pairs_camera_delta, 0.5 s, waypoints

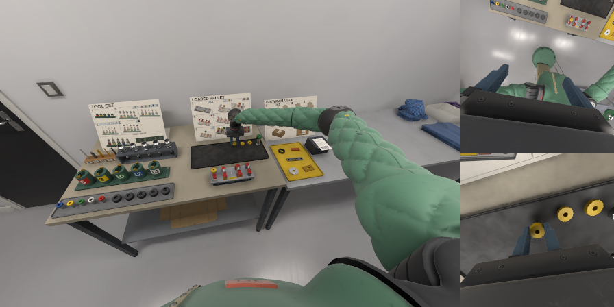R 29 -72 1049, 0 70 71, 98 -13 13, 28. L -319 -251 63, 0 70 71, 98 -13 12, 110. Base. Head -10 45. Camera 739, 0 -70 -71

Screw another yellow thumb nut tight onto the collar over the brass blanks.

R: position x=-42 y=+92 z=-168 rotation rx=-0.2 ry=+0.0 rz=+0.0 grip=-28 | L: position x=+0 y=+0 z=-1 rotation rx=+0.0 ry=+0.0 rz=+0.0 | base forward=+0 left=+0 turn_left=+0.0
